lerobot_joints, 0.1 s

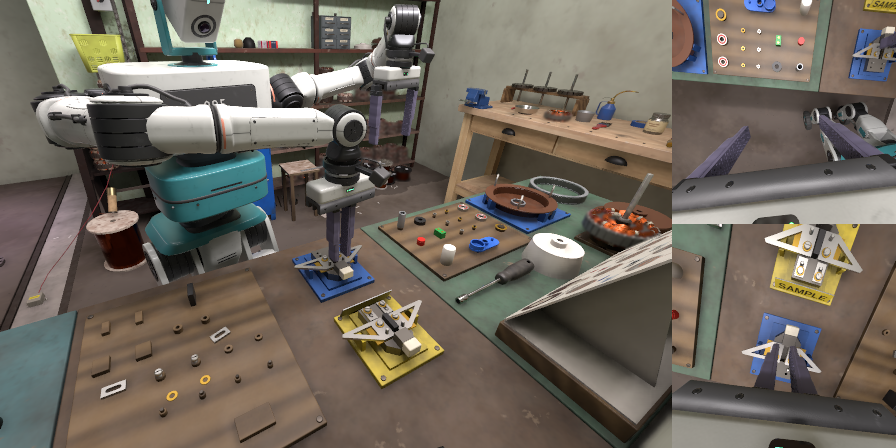R joints 97 -4 -96 70 -81 86 -100, 457 85 58, 0 0 -100, -10 -99 0, 19. L joints 146 82 -113 116 -69 116 -143, 315 401 219, 0 0 -100, 0 -100 0, 128. Torso joints 333. Base. Camera 832 -282 444, -62 59 -52, 68 74 2
{"right_j1.pos": 97.2, "right_j2.pos": -4.3, "right_j3.pos": -96.2, "right_j4.pos": 70.5, "right_j5.pos": -81.1, "right_j6.pos": 86.1, "right_j7.pos": -99.9, "right_grip.pos": 15, "left_j1.pos": 145.6, "left_j2.pos": 82.4, "left_j3.pos": -113.1, "left_j4.pos": 115.7, "left_j5.pos": -68.6, "left_j6.pos": 115.5, "left_j7.pos": -143.2, "left_grip.pos": 100, "t1.pos": 333.2, "forward.pos": 0.0, "left.pos": 0.0, "turn_left.pos": 0.0}

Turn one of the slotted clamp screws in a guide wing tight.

{"right_j1.pos": 96.9, "right_j2.pos": -5.3, "right_j3.pos": -95.7, "right_j4.pos": 73.5, "right_j5.pos": -81.7, "right_j6.pos": 85.9, "right_j7.pos": -106.8, "right_grip.pos": 15, "left_j1.pos": 145.6, "left_j2.pos": 82.4, "left_j3.pos": -113.2, "left_j4.pos": 115.8, "left_j5.pos": -68.7, "left_j6.pos": 115.4, "left_j7.pos": -143.2, "left_grip.pos": 100, "t1.pos": 333.5, "forward.pos": -0.2, "left.pos": -0.1, "turn_left.pos": 0.0}
